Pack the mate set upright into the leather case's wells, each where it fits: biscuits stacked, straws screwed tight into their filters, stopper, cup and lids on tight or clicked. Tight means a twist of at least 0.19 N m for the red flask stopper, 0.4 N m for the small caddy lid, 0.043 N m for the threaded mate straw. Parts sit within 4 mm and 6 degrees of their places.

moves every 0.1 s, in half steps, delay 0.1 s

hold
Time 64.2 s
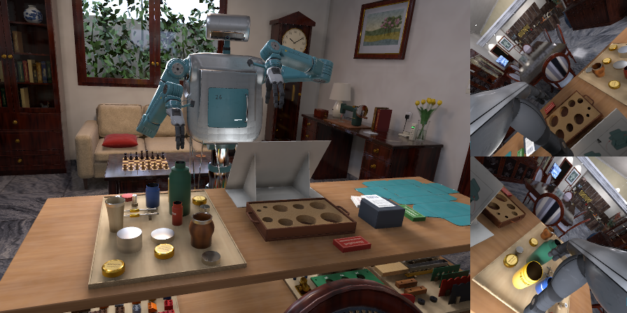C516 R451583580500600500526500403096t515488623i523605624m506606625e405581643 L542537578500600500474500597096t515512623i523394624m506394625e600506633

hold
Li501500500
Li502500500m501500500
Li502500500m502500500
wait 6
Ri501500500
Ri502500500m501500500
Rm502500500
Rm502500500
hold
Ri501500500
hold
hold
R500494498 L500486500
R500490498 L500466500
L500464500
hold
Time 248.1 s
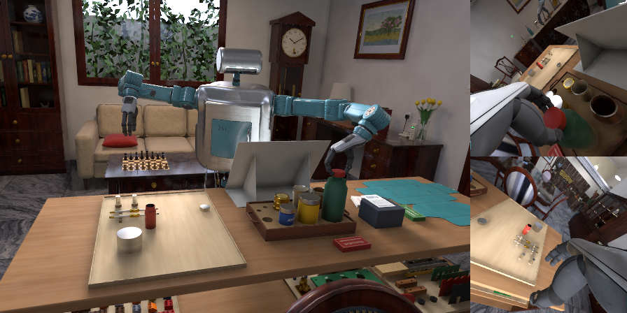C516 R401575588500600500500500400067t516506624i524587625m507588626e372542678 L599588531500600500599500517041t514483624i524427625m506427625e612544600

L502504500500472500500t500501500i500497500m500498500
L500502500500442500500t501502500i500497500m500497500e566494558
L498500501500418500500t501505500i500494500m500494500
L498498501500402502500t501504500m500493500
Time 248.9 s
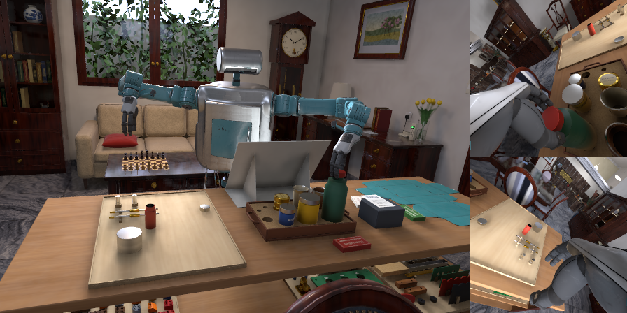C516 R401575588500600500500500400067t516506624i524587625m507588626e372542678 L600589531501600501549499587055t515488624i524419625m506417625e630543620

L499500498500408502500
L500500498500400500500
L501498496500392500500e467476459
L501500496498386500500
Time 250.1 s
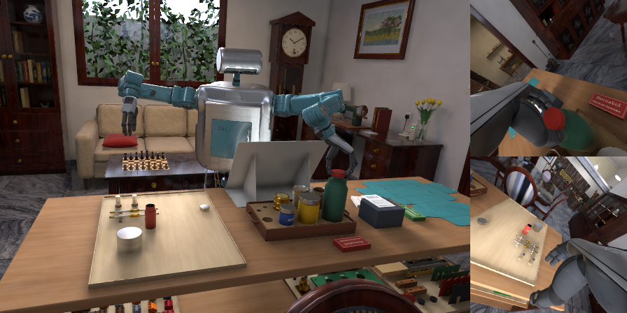C516 R401575588500600500500500400067t516506624i524587625m507588626e372542678 L600589530500600499400500500045t515484624i524424625m506424625e605535597

Lt500498500i500501500m500501500
L498502500502522500500t501487498i499504499m500504499e514492510
L498506500502550500500t502476495i499508498m500508497
L498506500500578500500t502473493i499513497m499512496
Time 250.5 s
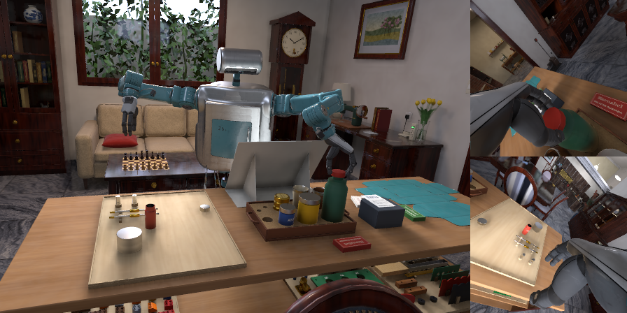C516 R401575588500600500500500400067t516506624i524587625m507588626e372542678 L600589530500600500400500503042t515483624i524426625m506426625e605534597

L500508500500598500500t501475494
L498508500500606500500t501475494i498515497m500513496e577508569
L498508501500608500500
L498508501502608500500
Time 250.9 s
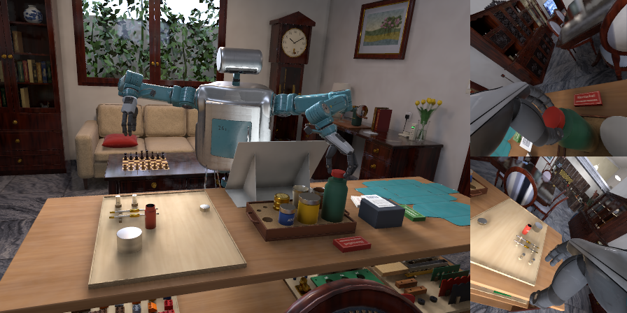C516 R401575588500600500500500400067t516506624i524587625m507588626e372542678 L600589530501600500422501562040t516481624i524426625m506426625e619535608

L499508504502610500500
L499508504501606502500
L499508504500598502500
L501508502500594500500
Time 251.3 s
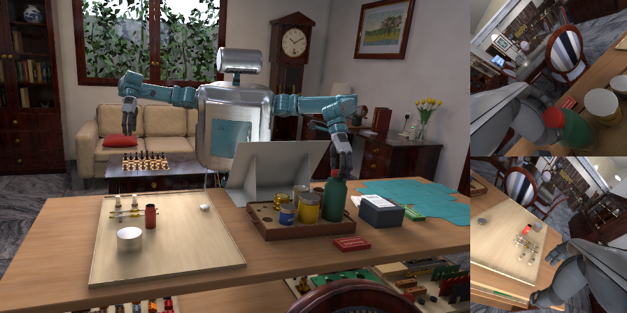C516 R401575588500600500500500400067t516506624i524587625m507588626e372542678 L599589531500600500487500599040t515481624i524427625m506426625e629540620

L501508502502592500500
L502508500502592500500e488502481
L502508500502592500500e475508467
L503508503502592500500
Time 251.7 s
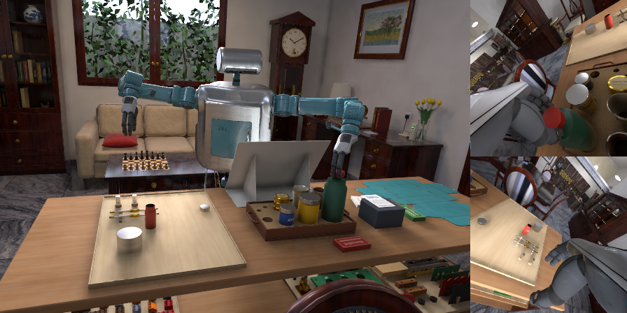C516 R401575588500600500500500400067t516506624i524587625m507588626e372542678 L599589531501600500550500586040t515481624i524427625m506426625e630542620

L501508502501588502500
L501508502502578500500
L500508502500550500500
L500508502500522500500
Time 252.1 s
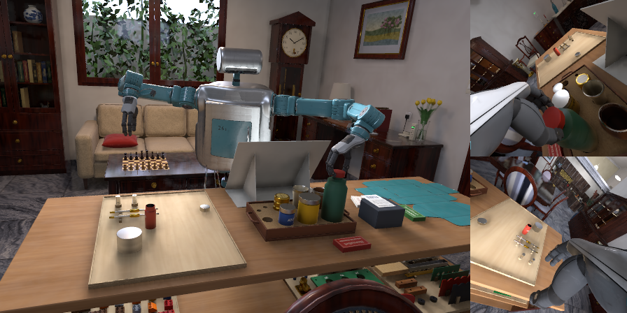C516 R401575588500600500500500400067t516506624i524587625m507588626e372542678 L599589531500600499593501538040t515481624i524427625m506426625e620544607

hold
hold
hold
L501504502t501484497i499508499m500508498
L501502502t500497500i500501500m500501500
